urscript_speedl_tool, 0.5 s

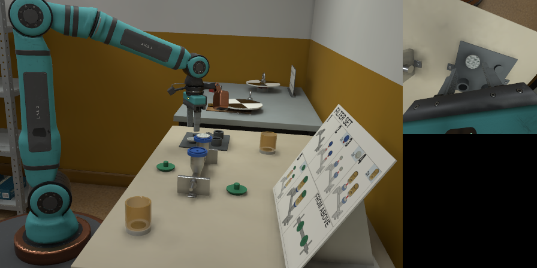R -14 418 1430, 0 100 -1, -39 1 92, 56. Camera 1273, 1 30 95, 100 -4 0

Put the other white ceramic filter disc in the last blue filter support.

speedl(in_tool([-0.001, 0.004, 0.008, 0.00, 0.00, 0.00]), a=5)
rq_move(126)
